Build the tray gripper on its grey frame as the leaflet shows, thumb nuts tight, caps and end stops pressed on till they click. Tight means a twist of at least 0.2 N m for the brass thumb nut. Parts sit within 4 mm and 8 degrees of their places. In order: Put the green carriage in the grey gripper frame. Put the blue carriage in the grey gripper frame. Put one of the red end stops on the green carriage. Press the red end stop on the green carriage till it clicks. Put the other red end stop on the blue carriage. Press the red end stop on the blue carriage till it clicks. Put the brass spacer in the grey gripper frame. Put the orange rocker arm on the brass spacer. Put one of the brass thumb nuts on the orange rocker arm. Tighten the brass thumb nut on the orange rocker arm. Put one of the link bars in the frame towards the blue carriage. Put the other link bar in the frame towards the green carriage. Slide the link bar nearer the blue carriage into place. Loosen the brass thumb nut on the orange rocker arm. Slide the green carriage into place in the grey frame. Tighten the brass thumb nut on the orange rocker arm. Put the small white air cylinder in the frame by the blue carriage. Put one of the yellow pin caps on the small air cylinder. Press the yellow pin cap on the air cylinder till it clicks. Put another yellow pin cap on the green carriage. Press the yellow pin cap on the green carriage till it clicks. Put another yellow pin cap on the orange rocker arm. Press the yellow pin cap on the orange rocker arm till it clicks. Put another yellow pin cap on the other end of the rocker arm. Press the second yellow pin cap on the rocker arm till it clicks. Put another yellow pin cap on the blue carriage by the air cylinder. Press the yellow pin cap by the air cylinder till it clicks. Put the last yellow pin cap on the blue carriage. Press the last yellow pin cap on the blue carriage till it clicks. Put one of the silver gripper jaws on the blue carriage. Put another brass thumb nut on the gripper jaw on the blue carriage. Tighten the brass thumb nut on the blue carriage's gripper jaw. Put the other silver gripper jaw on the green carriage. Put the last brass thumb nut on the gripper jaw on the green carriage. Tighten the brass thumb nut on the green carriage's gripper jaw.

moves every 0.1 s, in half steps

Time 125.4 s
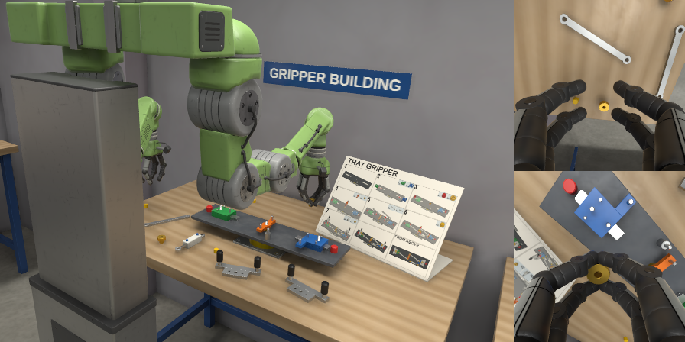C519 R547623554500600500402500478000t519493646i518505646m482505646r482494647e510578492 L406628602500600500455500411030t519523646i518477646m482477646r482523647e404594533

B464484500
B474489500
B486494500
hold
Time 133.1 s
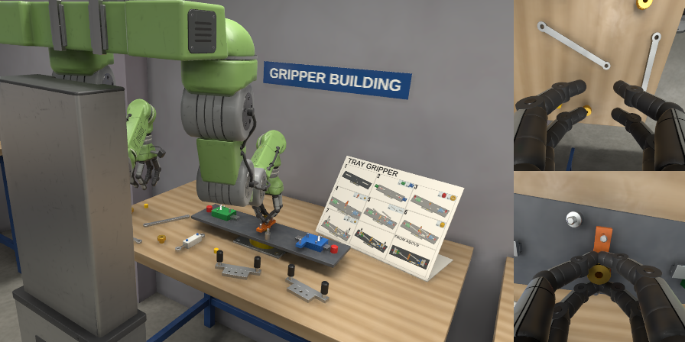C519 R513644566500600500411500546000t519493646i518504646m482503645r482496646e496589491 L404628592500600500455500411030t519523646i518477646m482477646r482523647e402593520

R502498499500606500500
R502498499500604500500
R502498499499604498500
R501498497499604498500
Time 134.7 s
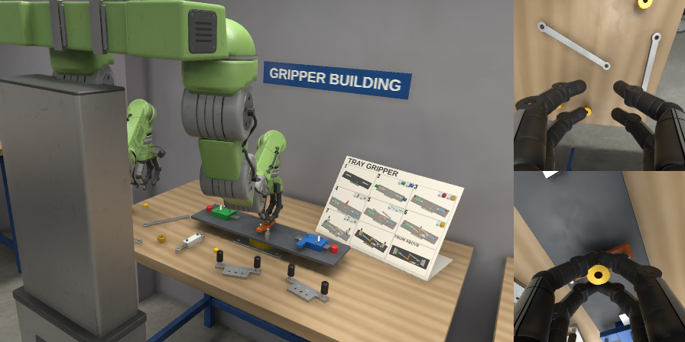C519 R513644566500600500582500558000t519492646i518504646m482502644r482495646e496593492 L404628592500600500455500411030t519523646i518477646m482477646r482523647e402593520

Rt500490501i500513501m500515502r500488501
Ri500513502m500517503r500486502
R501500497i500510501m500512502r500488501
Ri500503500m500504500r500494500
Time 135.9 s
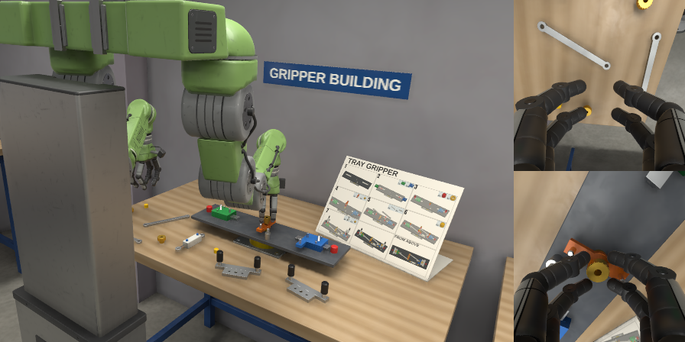C519 R513643566500600500486500599018t519483647i518517647m482517647r482483646e496591492 L404628593500600500455500411030t519523646i518477646m482477646r482523647e402593520

R501496497500396500500
R499496498500396500500e501484502
R500498496500396500500
R501496497501396502500
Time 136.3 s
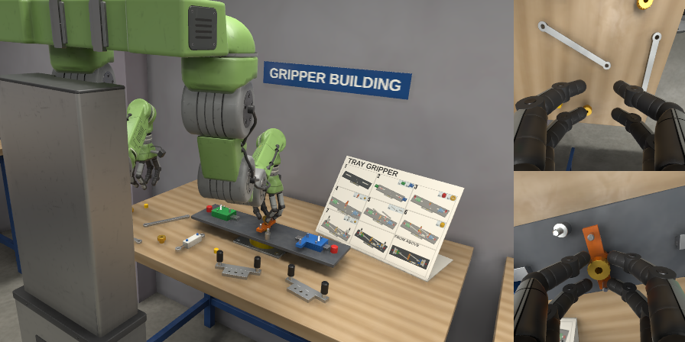C519 R513643566500600499421501561018t519483647i518517647m482517647r482483646e496589492 L404628593500600500455500411030t519523646i518477646m482477646r482523647e402593520

R501498497501396502500
R501496497500396500500
R500498496500396500500
R499498498503394501500
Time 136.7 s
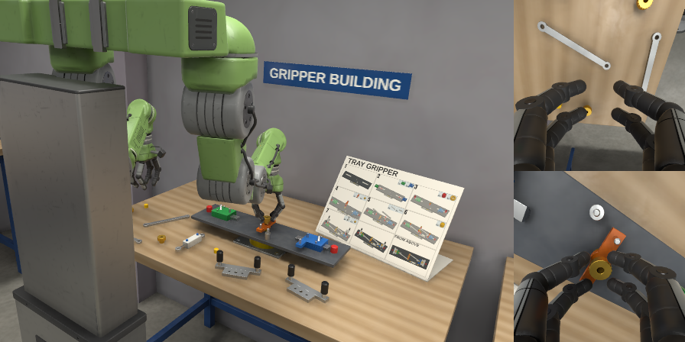C519 R513642566500600499401500487018t519483647i518517647m482517647r482483646e496587491 L404628593500600500455500411030t519523646i518477646m482477646r482523647e402593520

R499498498501396502500
R501498497500396500500
R501498497502396499500
R500500496502396499500
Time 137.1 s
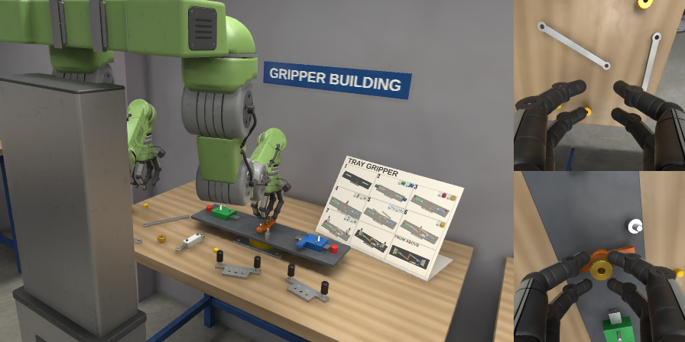C519 R513642566500600500439500421018t519483647i518517647m482517647r482483646e496585491 L404628593500600500455500411030t519523646i518477646m482477646r482523647e402593520

R500498496500396500500
R501498497500396500500
R501500497500396500500
R500502496501396502500
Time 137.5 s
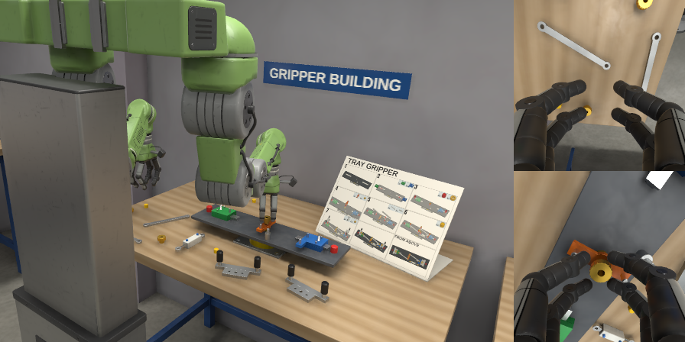C519 R513642566500600499512499401018t519483647i518517647m482517647r482483646e496583491 L404628592500600500455500411030t519523646i518477646m482477646r482523647e402593520

R498500496501396502500
R501500497500396500500
R501500497500396500500
R501498497503396501500
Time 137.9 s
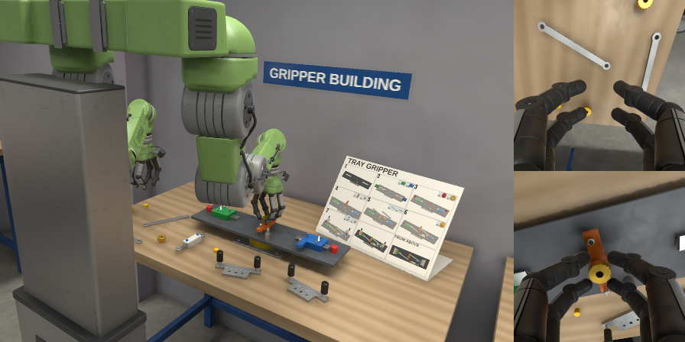C519 R513643566500600499578499438018t519483647i518517647m482517647r482483646e496580491 L404628593500600500455500411030t519523646i518477646m482477646r482523647e402593520

R501500497501396502500
R501500497500396500500
R499500498500396500500
R500502496501396502500
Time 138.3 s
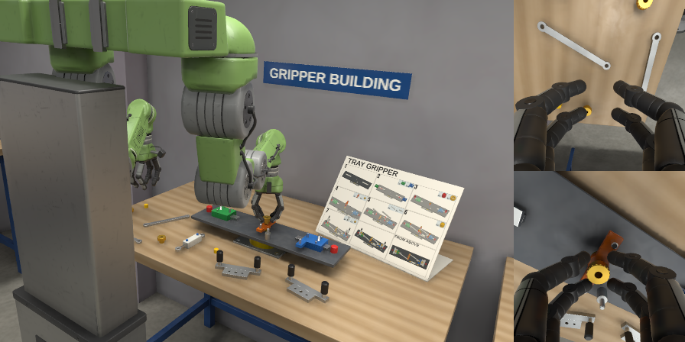C519 R513643566500600499599500511018t519483647i518517647m482517647r482483646e496577491 L404628592500600500455500411030t519523646i518477646m482477646r482523647e402593520

R500500496501396502500
R500500496500418500500
R501500497500460500500
hold
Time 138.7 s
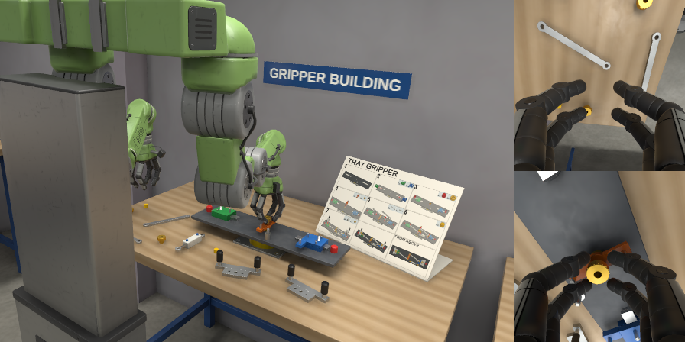C519 R513644566500600499584500555018t519483647i518517647m482517647r482483646e496576491 L404628592500600500455500411030t519523646i518477646m482477646r482523647e402593520

R501498497
hold
Rt500505500i500495500m500495500r500505500
hold
Rt500505500i500495500m500495500r500505500
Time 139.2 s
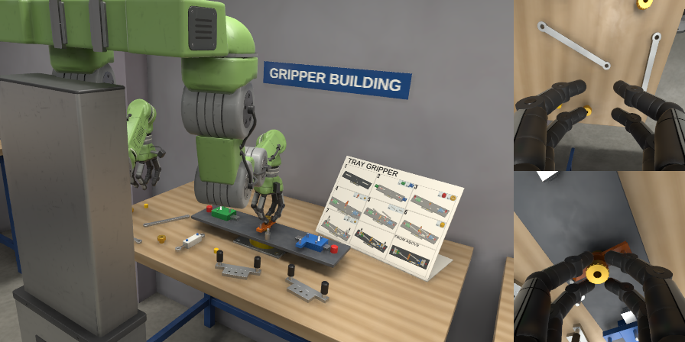C519 R513644566500600499584500554010t519487647i518513647m482513647r482487647e496575491 L404628592500600500455500411030t519523646i518477646m482477646r482523647e402593520

Rt500505500i500495500m500494500r500505500
Rt500505500i500495500m500495500r500505500
Rt500505500i500495500m500494500r500505500
Rt500506500i500494500m500495500r500506500
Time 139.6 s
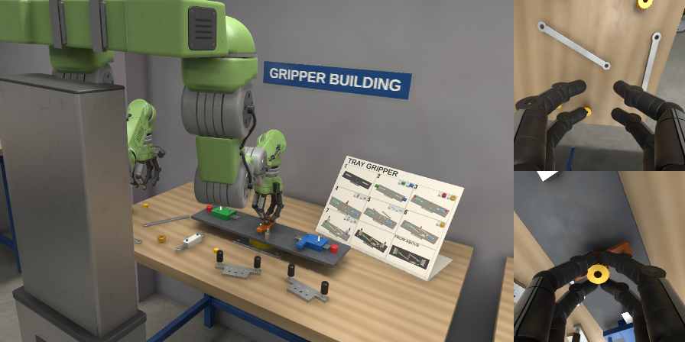C519 R513643566500600499584500554000t519492647i518508647m482508647r482490647e496576491 L404628592500600500455500411030t519523646i518477646m482477646r482523647e402593520

Rt500502499i500497499m500496498r500504498
Rt500506496i500490495m500489494r500511494
Rt500514493i500481490m500480490r500521490
R499496498502522499500t499516493i500479489m500479489r500522489
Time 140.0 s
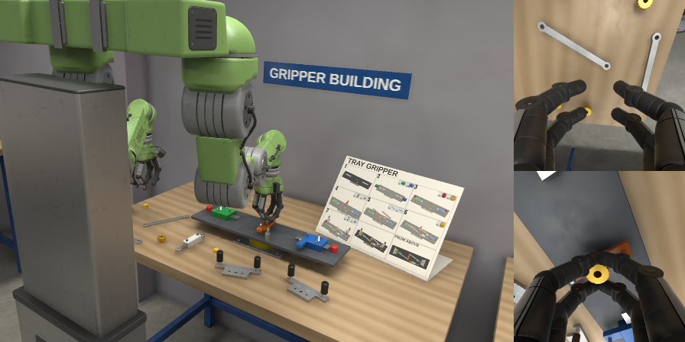C519 R513644566500600499585500553000t519496645i518503645m482504646r482493646e496576491 L404628593500600500455500411030t519523646i518477646m482477646r482523647e402593520

R499494498502564499500m500480490
R499494498500594500500t499512494i500484492m500482491r500519491
R500494500500604500500t499510495i500486494m500487494r500514493
R500494500500604500500t499512494i500485492m500485492r500516491
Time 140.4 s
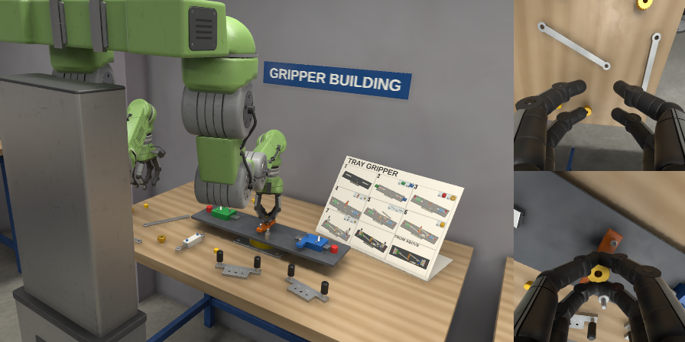C519 R513643566500600499599500488000t519496646i518503646m482502646r482496646e496578491 L405628592500600500455500411030t519523646i518477646m482477646r482523647e402593520

R500494500502604499500t499513493i500482490m500483490r500518490
R500496500501606497500i500483491m500483491r500517491
R501496502499606498500i500482490m500482490r500518490
R501494502500606500500
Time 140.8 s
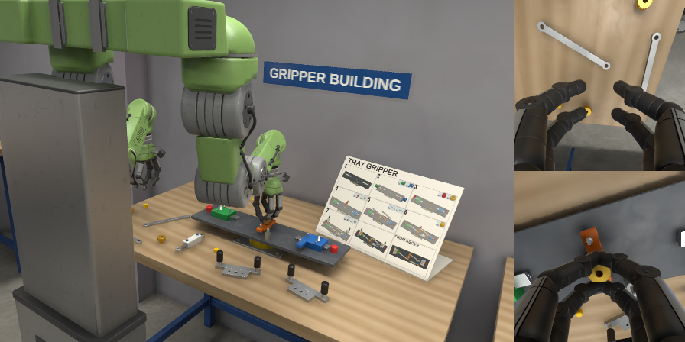C519 R513643566500600499562499421000t519497646i518503646m482503646r482497645e496581491 L404628592500600500455500411030t519523646i518477646m482477646r482523647e402593520

R503496501502604499500t499512494i500483491m500482490r500516491
R503496501502604499500r500516491
R503496501499604498500i500482490
R502496499499606498500t499510495i500484492m500483491r500514493
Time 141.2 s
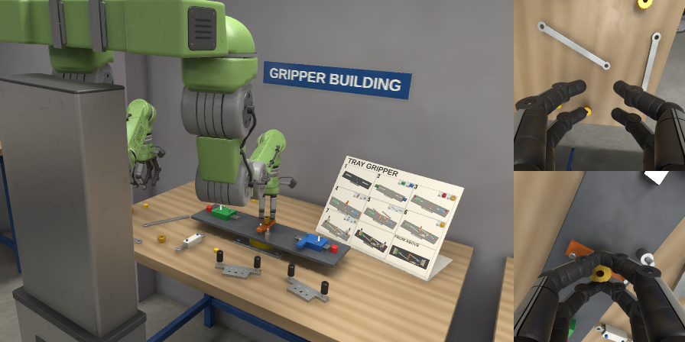C519 R513643566500600499489499401000t519498646i518504646m482504646r482498645e496584491 L404628592500600500455500411030t519523646i518477646m482477646r482523647e402593520

R502496499500606500500
R502496499500606500500t499509495i500484492m500483491r500513493
R502496499500604500500t499508496i500486493m500485493r500512494
R502496499501604497500
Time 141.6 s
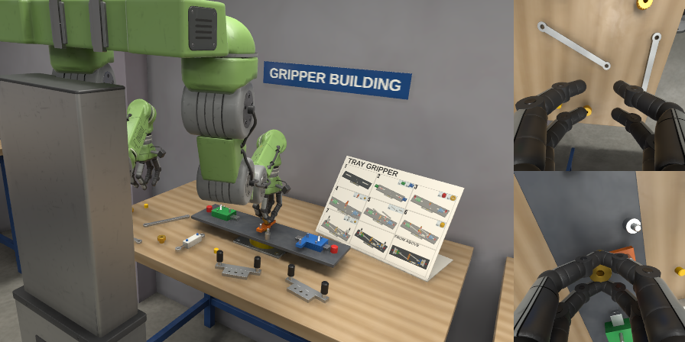C519 R513643566500600500422499437000t519498645i518504647m482505647r482498645e496587491 L404628592500600500455500411030t519523646i518477646m482477646r482523647e402593520

R502496499499604498500i500485492m500484492r500513494
R502498499500606500500t499507497i500487493m500486493r500510495
R502498499500606500500
R500496500500606500500t499507497m500487494r500509496
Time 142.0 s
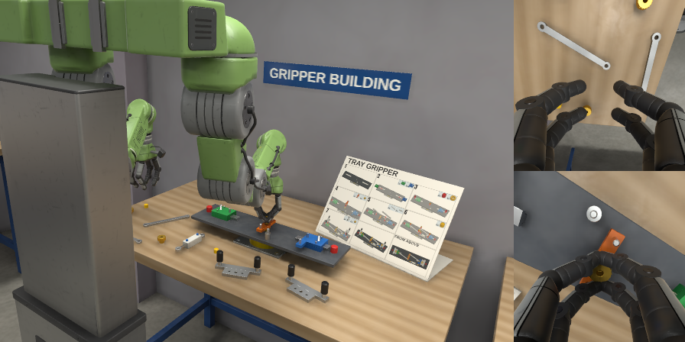C519 R513643566500600499401500511000t519498646i518504646m482504647r482498645e496589491 L404628592500600500455500411030t519523646i518477646m482477646r482523647e402593520

R500496500499604498500t499506497i500489495m500488494
R502496499499604498500m500489495r500508496
R502498499500606500500t499505497i500491496m500491495r500507496
R502498499502606499500t499506497m500490495r500508496
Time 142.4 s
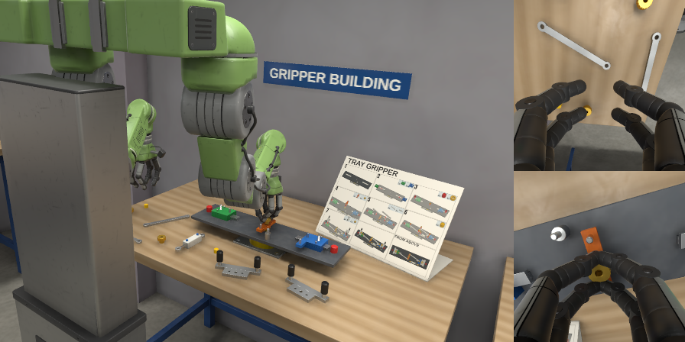C519 R513643566500600499437500577000t519496646i518503646m482503646r482497645e496591492 L404628592500600500455500411030t519523646i518477646m482477646r482523647e402593520

R502496499502604499500t499508496i500488494m500488494r500511495
R502496499500604500500t499511495i500484492m500485492r500515493
R502498499500604500500t499510495i500486493m500487493r500513494
R502498499499604498500t499509496i500489494m500489494r500511494
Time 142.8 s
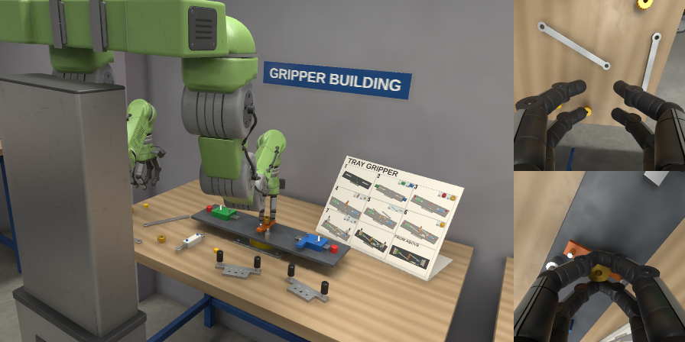C519 R513643566500600500509500600000t519496647i518503646m482503646r482497646e496592492 L404628592500600500455500411030t519523646i518477646m482477646r482523647e402593520

R502498499500604500500t499508496i500490495m500490495r500510495
R501498497500606500500t499509496i500488494m500489495r500512494
R501498497500604500500t499511495i500486493m500487494r500514493
R502498499500582500500t499510495i500487493m500488494r500512494
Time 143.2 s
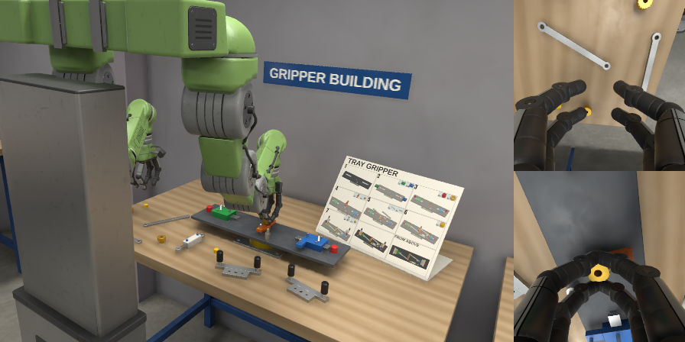C519 R513643566500600499575501566000t519495647i518503646m482503646r482496646e496593492 L404628592500600500455500411030t519523646i518477646m482477646r482523647e402593520

R499498498500540500500t499509496i500489495m500490495r500511495
R499498498r500511495
Ri500488494m500489494r500512494
Ri500489495m500490495r500510495
Rt499507497i500492496m500492496r500508496
Rt499499498i500500498m500501499r500500498
Rt499491499i500510499m500511500r500490500
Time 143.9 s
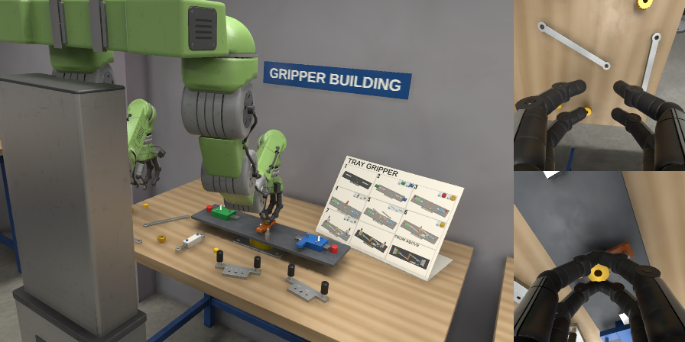C519 R513643566500600499582501558000t519495647i518503646m482503646r482496646e496593492 L404628592500600500455500411030t519523646i518477646m482477646r482523647e402593520

Rt499488500i500513501m500514501r500487501
Rt499488501i500515502m500515502r500486502
Rt500492501i500509501m500509501r500488501
Rt500498500i500503500m500503500r500494500
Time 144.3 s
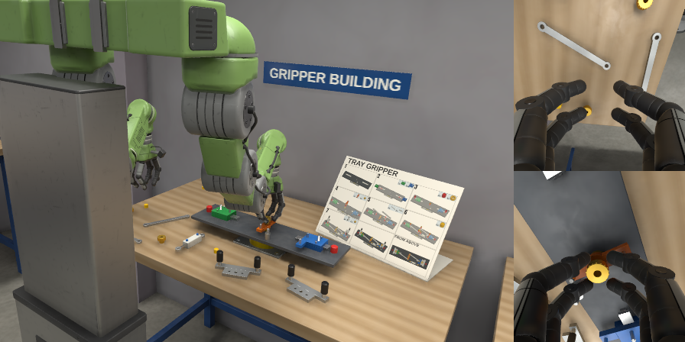C519 R513643566500600500581501558019t518482647i518517647m482517647r482483647e496593492 L404628593500600500455500411030t519523646i518477646m482477646r482523647e402593520

Rt500501500r500499500
R501498497500478500500i500499500m500499500r500502500
R501498497502436499500r500503500
R501496497502406499500
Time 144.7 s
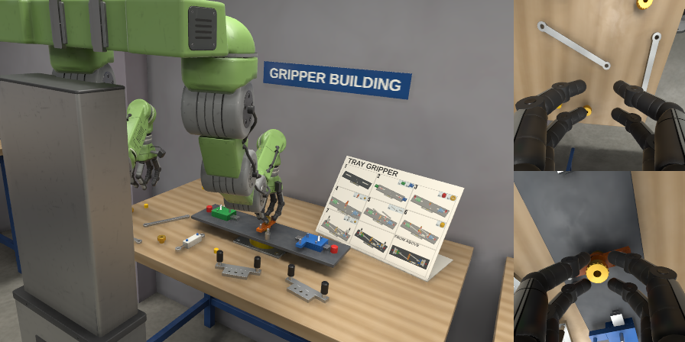C519 R513643567500600500567500574019t518483647i518517647m482517647r482482647e496593492 L404628593500600500455500411030t519523646i518477646m482477646r482523647e402593520

R500496496500396500500
R500496496500396500500
R501498497500396500500
R501498497500396500500
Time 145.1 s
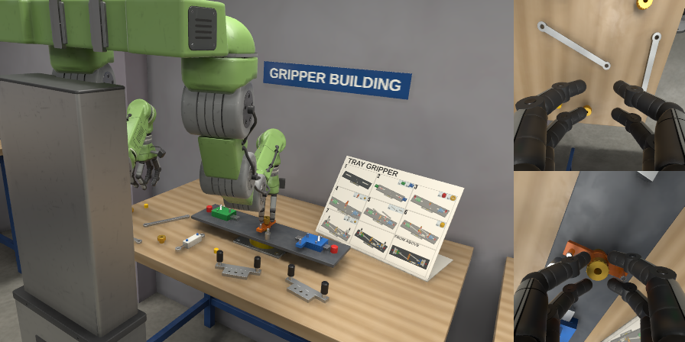C519 R513643566500600500496500600018t518483647i518517647m482517647r482483646e496592492 L404628592500600500455500411030t519523646i518477646m482477646r482523647e402593520

R499496498501394502500
R501496497501396502500
R501496497500396500500
R500498496500396500500
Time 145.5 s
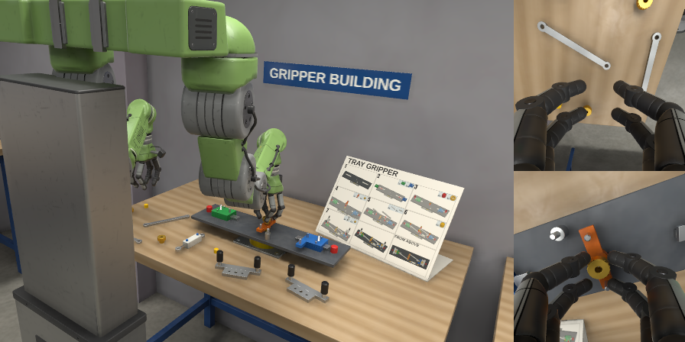C519 R513642566500600500427500568018t518483647i518517647m482517647r482483646e496591492 L404628593500600500455500411030t519523646i518477646m482477646r482523647e402593520

R500496496500396500500
R501496497500396500500
R499498498500396500500
R499498498500396500500
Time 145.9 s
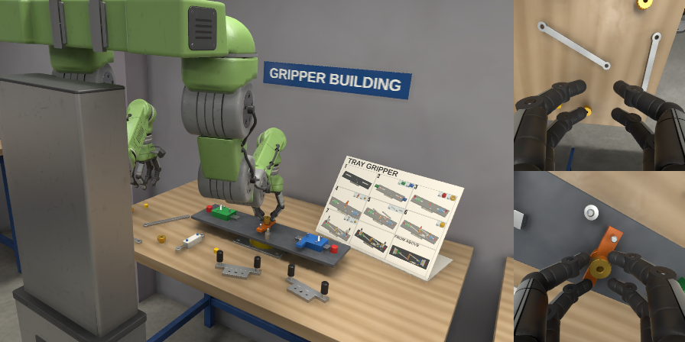C519 R513642566500600499400500497018t518483647i518517647m482517647r482483646e496589492 L404628592500600500455500411030t519523646i518477646m482477646r482523647e402593520

R501498497500396500500
R500498496501394502500
R500498496501396502500
R501500497502396499500
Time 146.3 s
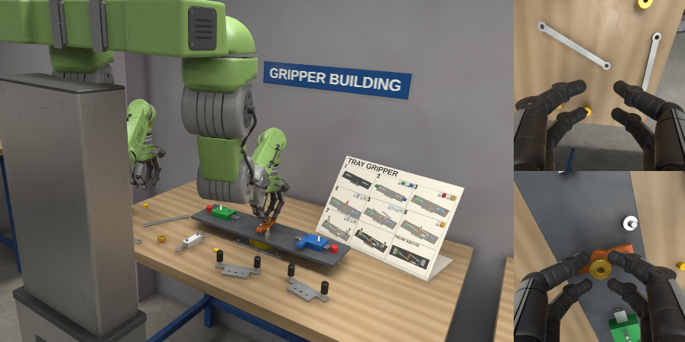C519 R513642566500600499431499427018t518483647i518517647m482517647r482483646e496587492 L404628593500600500455500411030t519523646i518477646m482477646r482523647e402593520

R501500497502396499500
R501498497500396500500
R501498497500396500500
R500500496501396502500
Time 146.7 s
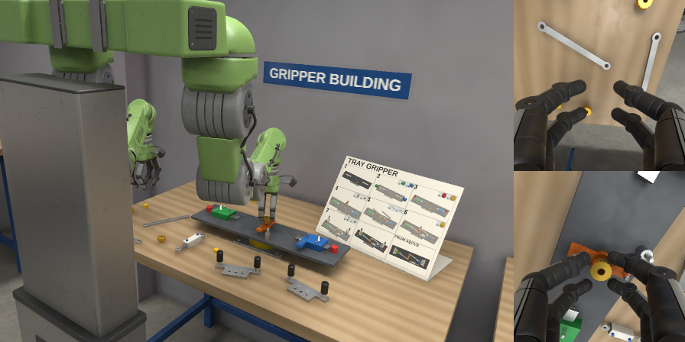C519 R513642566500600499502499400018t518483647i518517647m482517647r482483646e496585491 L404628592500600500455500411030t519523646i518477646m482477646r482523647e402593520

R500502496501396502500
R501500497500396500500
R501500497500396500500
R498500496501396502500
